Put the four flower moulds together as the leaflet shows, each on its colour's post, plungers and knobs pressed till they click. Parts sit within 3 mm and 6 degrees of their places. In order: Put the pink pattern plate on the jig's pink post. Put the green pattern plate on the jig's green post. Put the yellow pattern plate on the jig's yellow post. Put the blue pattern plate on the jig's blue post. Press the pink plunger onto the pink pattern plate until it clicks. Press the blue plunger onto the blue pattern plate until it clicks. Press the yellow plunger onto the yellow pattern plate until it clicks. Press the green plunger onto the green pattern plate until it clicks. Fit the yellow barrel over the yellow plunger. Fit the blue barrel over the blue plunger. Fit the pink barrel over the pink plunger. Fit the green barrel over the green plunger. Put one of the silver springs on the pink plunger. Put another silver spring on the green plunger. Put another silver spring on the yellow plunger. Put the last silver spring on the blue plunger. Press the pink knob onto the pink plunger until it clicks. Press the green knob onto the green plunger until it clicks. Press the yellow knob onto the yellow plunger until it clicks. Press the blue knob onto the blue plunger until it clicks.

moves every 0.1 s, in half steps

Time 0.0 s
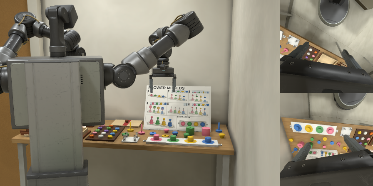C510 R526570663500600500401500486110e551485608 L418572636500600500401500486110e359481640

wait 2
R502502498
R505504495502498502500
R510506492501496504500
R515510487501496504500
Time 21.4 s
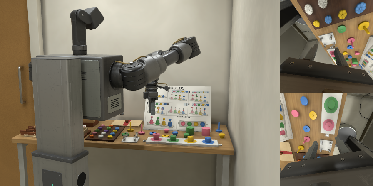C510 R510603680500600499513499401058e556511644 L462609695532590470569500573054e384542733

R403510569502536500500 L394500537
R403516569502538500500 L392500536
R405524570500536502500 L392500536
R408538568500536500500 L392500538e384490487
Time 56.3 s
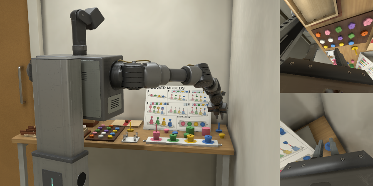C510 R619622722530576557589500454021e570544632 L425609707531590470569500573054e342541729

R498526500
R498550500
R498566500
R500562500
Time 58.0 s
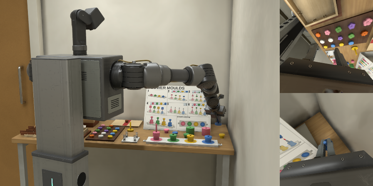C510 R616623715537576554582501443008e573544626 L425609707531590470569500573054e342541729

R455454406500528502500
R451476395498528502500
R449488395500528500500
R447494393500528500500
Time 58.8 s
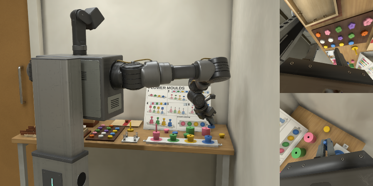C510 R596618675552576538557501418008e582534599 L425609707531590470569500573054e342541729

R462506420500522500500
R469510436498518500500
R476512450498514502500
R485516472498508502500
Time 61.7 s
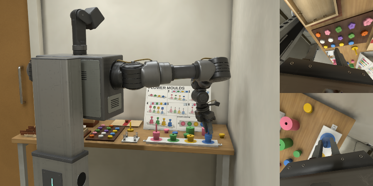C510 R590626662526596514547500412025e582534599 L425609707531590470569500573054e342541729

R495504497480500537500
R495506497480500537500
R494506499482500535500
R496504499489500524500
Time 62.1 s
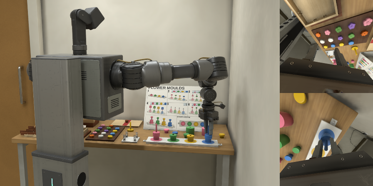C510 R589628662502600501547500412025e581534605 L425609707531590470569500573054e342541729

hold
hold
R500500498500500500475
hold
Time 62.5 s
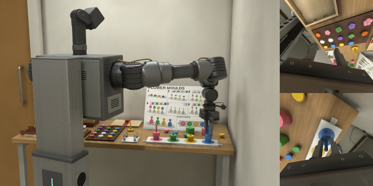C510 R589628661500600500547500412025e581534606 L425609707531590470569500573054e342541729

R500500500
hold
hold
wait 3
R500506500
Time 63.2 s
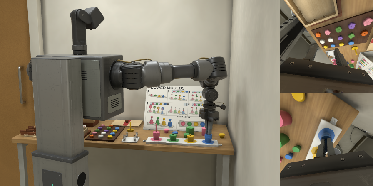C510 R588628662500600500547500412008e581534606 L425609707531590470569500573054e342541729

R500514500
R500528500
R500542500
R500544498
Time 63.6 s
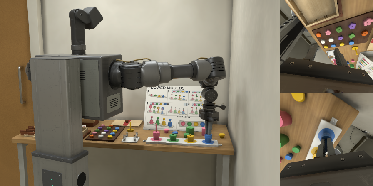C510 R588628662501600500547500412008e581535607 L424609706532590470569500572054e342541729

R500544500
hold
hold
R500518498
R500500498e498492498
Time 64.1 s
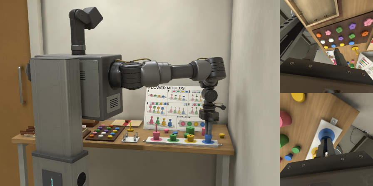C510 R588628662501600500547500412008e581535607 L424609706532590470569500573054e342541729

R500496500e501486496
R500494500e500488500
R500494500500500498500e500496500
R500496500
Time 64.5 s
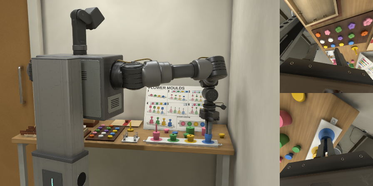C510 R588628662500600500547500412008e581533607 L425609707531590470569500573054e342541729

hold
hold
hold
hold
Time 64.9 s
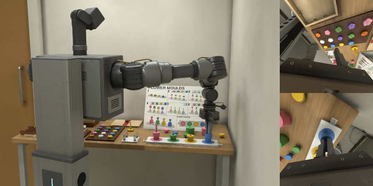C510 R589628662500600500547500412008e581533607 L425609707531590470569500573054e342541729

hold
R500504500
R500506500500500500516
hold
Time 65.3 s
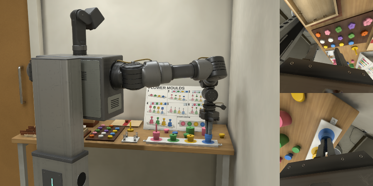C510 R589628662500600500547500412009e581533607 L425609707531590470569500573054e342541729

hold
hold
hold
hold
R500470500500500500507
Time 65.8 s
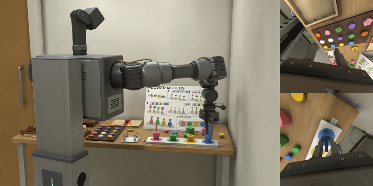C510 R589628662500600500547500412024e581533607 L425609707531590470569500573054e342541729

R500438500
R495406503
R484396507e493434496
R460402524e484426515
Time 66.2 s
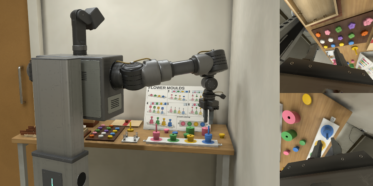C510 R587611663500600500547500412031e580525605 L425609707531590470569500573054e342541729

R434422539e479432532
R415446553e475452550
R405464559e473466558
R401478563e467468567
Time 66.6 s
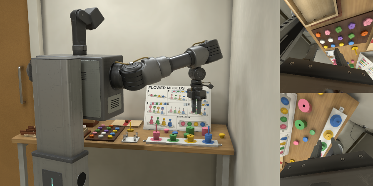C510 R570600673501600500547500412031e576515613 L425609707531590470569500573054e342541729

R399484562e460466571
R399490560e457474575
R397492562e458486573
R396496564e453492576
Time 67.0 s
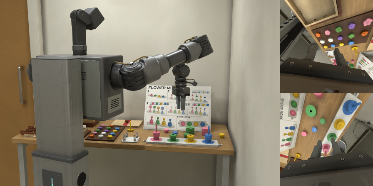C510 R553599683501600500547499412031e568510627 L425609707531590470569500573054e342541729

R399500562
R399500562
R399500562
R399500562
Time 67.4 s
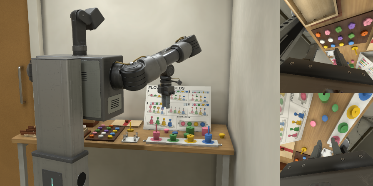C510 R533598695501600500547499412031e557509642 L425609707531590470569500573054e342541729

R399502562
R401502563e421502571
R401504563e416504568
R401510561e415510564
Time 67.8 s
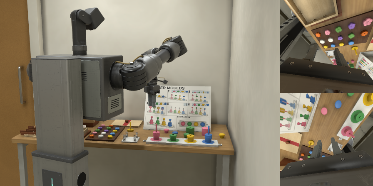C510 R514599708500600500547499412031e541510657 L425609707531590470569500573054e342541729

R401516561e411518561
R401524561e406524558
R403534559
R411548554
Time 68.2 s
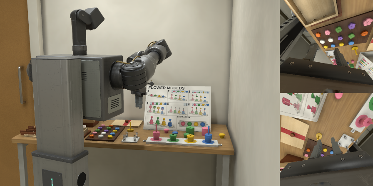C510 R492605721500600499547499412031e523515668 L425609707531590470569500573054e342541729

R420562548
R441576538
R462580525
R483570513
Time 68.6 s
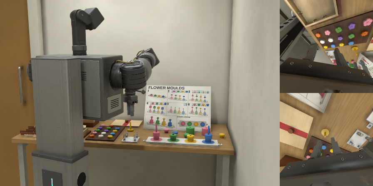C510 R481617727500600499547499412031e507527675 L424609707531590470569500573054e342541729

R495548505
R500524500
R502508498
hold
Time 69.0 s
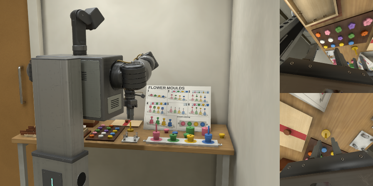C510 R481624727500600500547500412031e506531676 L425609707531590470569500573054e342541729

hold
R500500500
R502514500
R502536502
R502556502
